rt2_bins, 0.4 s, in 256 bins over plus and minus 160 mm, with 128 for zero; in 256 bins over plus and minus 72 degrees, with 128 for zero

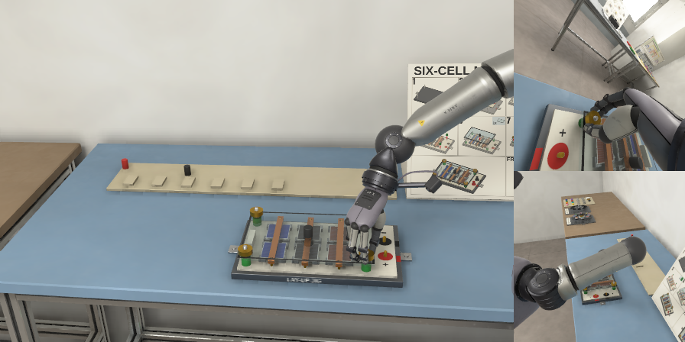R 418 -30 54, -2 4 -100, -11 99 4, 19, tips 13 22 104, 20 54 106, 5 54 105, -8 36 47. Base. Camera -166 706 694, 68 -57 -45, -66 -75 -5

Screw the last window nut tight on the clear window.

0 128 128 128 128 128 176 172 127 112 131 129 139 131 128 138 131 128 128 128 128 128 128
